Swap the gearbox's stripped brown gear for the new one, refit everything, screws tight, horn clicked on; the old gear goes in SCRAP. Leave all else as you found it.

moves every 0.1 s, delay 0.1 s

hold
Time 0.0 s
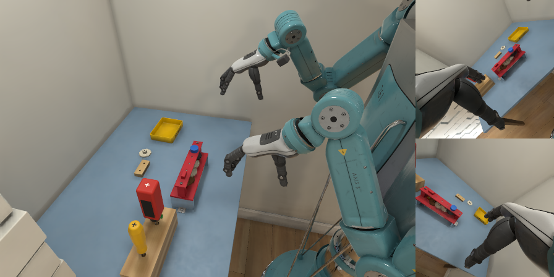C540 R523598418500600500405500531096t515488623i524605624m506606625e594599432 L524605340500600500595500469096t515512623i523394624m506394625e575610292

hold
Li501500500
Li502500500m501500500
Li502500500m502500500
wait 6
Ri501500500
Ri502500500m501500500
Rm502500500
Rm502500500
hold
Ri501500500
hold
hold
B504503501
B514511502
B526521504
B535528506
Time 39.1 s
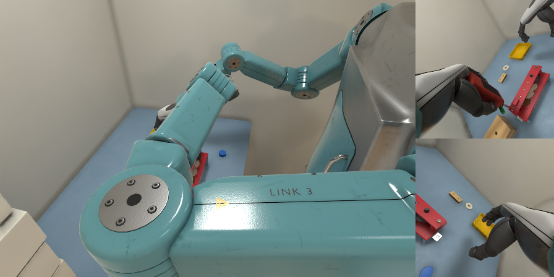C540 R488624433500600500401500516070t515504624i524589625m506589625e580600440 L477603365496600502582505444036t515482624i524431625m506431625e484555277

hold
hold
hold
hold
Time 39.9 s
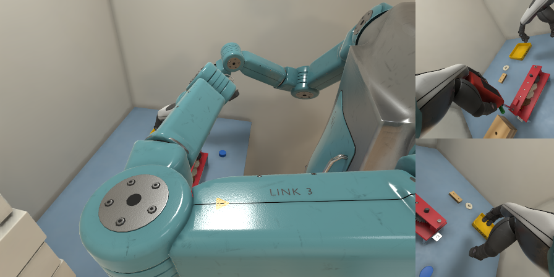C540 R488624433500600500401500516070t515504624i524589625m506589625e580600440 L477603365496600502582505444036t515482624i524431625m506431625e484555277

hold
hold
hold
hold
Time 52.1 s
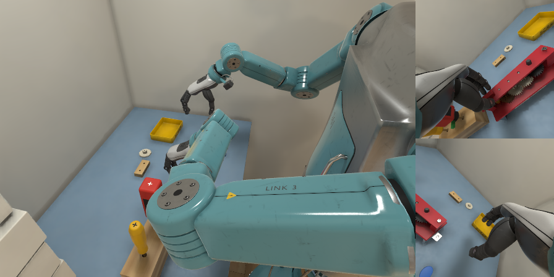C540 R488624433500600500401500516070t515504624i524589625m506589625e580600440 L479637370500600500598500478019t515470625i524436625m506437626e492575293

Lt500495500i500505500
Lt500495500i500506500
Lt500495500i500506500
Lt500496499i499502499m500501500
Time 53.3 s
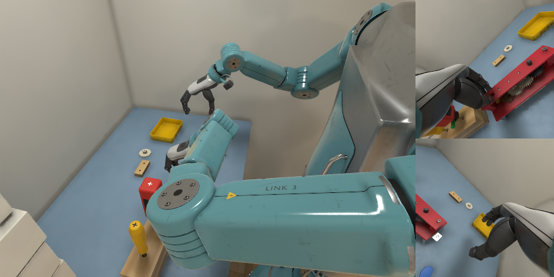C540 R488624433500600500401500516070t515504624i524589625m506589625e580600440 L479637370500600500598500478007t515463624i524442625m506441624e492575293

hold
L500498500
L500494500e497494500
L500491500
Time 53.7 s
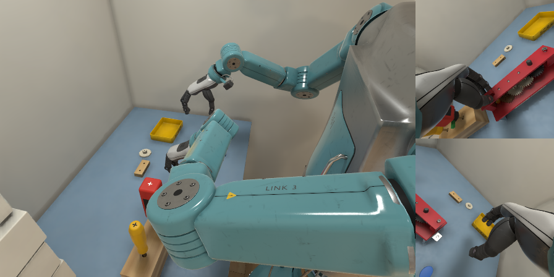C540 R488624433500600500401500516070t515504624i524589625m506589625e580600440 L479637370500600500598500478007t515463624i524442625m506441624e491574293

L500491500
L500489500
L500487500
L500486500
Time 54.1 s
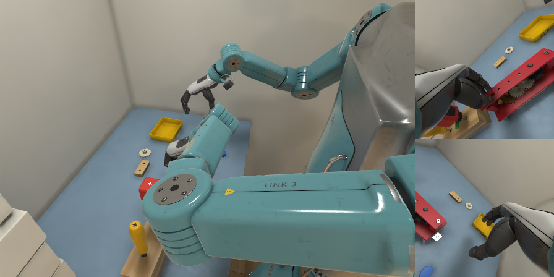C540 R488624433500600500401500516070t515504624i524589625m506589625e580600440 L479632370500600500598500478007t515463624i524442625m506441624e490572293

L500484500
L500486500
hold
hold
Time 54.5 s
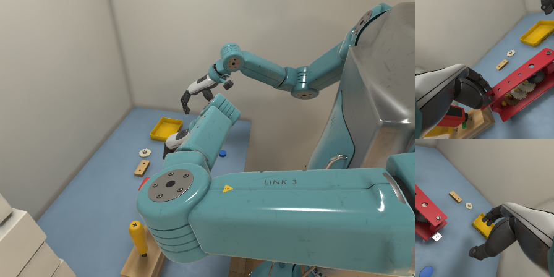C540 R488624433500600500401500516070t515504624i524589625m506589625e580600440 L479627370500600500598500478007t515463624i524442625m506441624e489570293

L500500500
hold
hold
R499502487500497500500t500506500i500494500m500494500 L505500488500499500500
R498505473500494500500t500512500i500489500m500489500 L512500475500498500500e496500481
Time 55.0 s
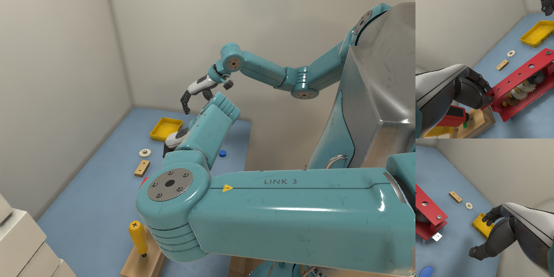C540 R488624431500600499401500515067t515506624i524588625m506587625e579601440 L480627368500600499598500479007t515463624i524442625m506441624e489570291

R496507460500491500500t500504500i500499500m500499500 L518500463500497500500t503486495e495501472
R495509452500489500500t500507500i500497500m500497500 L521500455500496500500e497503467
R495510448500489500500t500502500i500495500m500496500 L524501452500495499500e499505465
R496509449500489500500t500504500i500495500m500495500 L524501451500495499500e500505465
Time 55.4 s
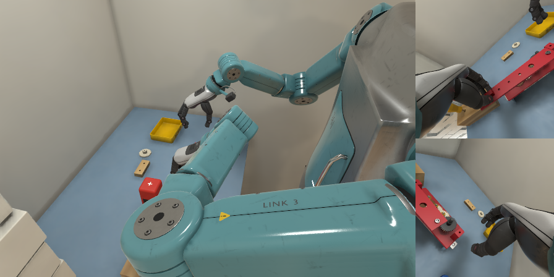C540 R487628412500600500400500500051t515515624i524580625m506581625e575604434 L488627351500600500599500484007t515463624i524442625m506441624e488571278

R497507458500491500500t500501500i500499500m500499500 L524501451499496499500e502505466
R497505471500493500500t500506500i500498500m500498500 L524502451499496500500e504505466
R498503485t500501500 L523506454499495500500e507507469
Rt500503500 L520512459499495500500e509509472
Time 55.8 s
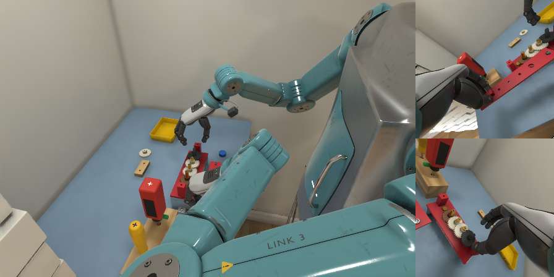C540 R486630399500600500401500490044t515518624i524577626m506577625e572607429 L499628330500600500600500490007t515463624i524442625m506441624e490573263

Rt500499500 L515522470e510511478
Rt500499500 L510532481500499499500e510514484
L505538490e509515492
R500500500 L502539496e509515498
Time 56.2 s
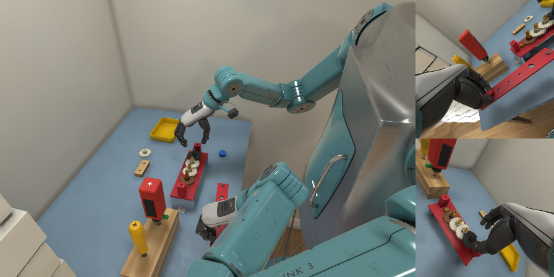C540 R486630399500600500401500490044t515517624i524577626m506577625e572607428 L503640321500600500600500493007t515463624i524442625m506441624e494579256

L500534500e508513501
L500527500500500500500e506511502
L500515500e503506501
L500505500
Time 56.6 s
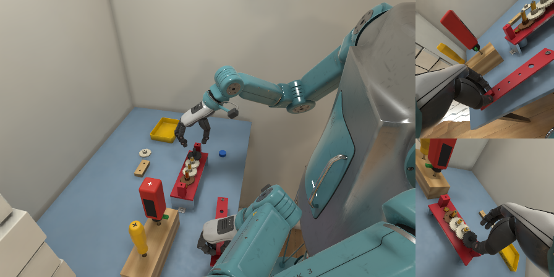C540 R486630399500600500401500490045t515517624i524577626m506577625e572607428 L503652321500600500600500493007t515463624i524442625m506441624e496583257

hold
hold
hold
R500504500t500505500i500495500m500495500
R499509501
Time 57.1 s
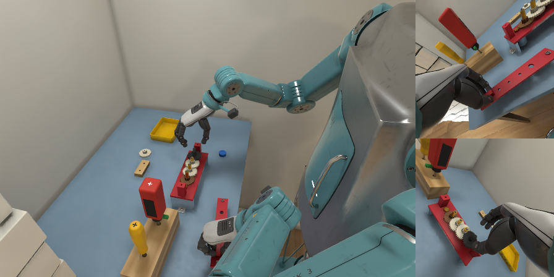C540 R486630399500600500401500490044t515517624i524576626m506576625e572607428 L504652321500600500600500493007t515463624i524442625m506441624e497583257

R499516500t500505500i500495500m500495500
R500520500i500498500m500499500
R501521500t500506499i500496499m500497499
R500519500t500501500i500499500m501500500
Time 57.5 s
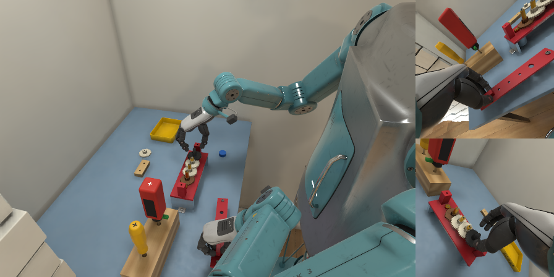C540 R485637399501600500401500490033t515523624i524571625m506571625e574608427 L504652321500600500600500493007t515463624i524442625m506441624e497583257

R500512500m500499500
R500505500
hold
hold
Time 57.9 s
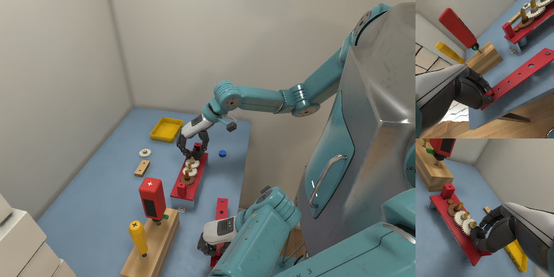C540 R485642399500600500401500490031t515524624i524570625m506570625e575609427 L504652321500600500600500493007t515463624i524442625m506441624e497583257

Rt500503500i500497500m500498501
Rt500505500i500495500m500496501
Rt500505500i500495500m500495500
Rt500505500i500494500m500494500
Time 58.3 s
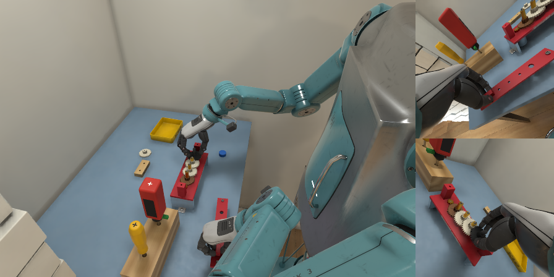C540 R485642399500600500401500490023t515528624i524566626m506566626e575609427 L504652321500600500600500493007t515463624i524442625m506441624e497583257

Rt500504500i500494500m500494500
Rt500504500i500494500m500495500
Rt500504500i500494500m500494500
Rt500504500m500495500
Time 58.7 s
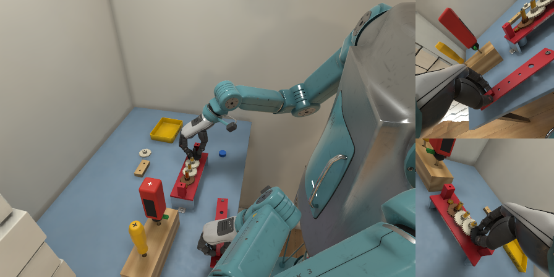C540 R485642399500600500401500490011t515533624i524558626m506559626e575609427 L504652321500600500600500493007t515463624i524442625m506441624e497583257

Rt500504500
Rt500502499i500498499m500499499
Rt500507498i499496499m500497498
Rt501511496i499494498m500495497
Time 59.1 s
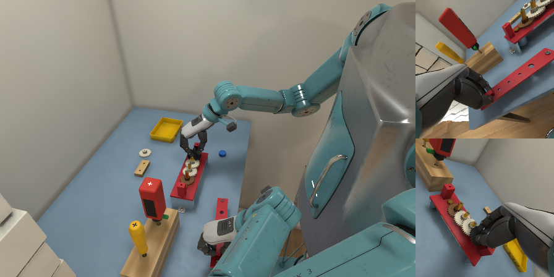C540 R485642399500600500401500490007t516535624i524556625m506557625e575609427 L504652321500600500600500493007t515463624i524442625m506441624e497583257

Rt501512496m500494497
Rt500510497i499494498
Rt500507498i499495499m500496499 Lt504486496
hold
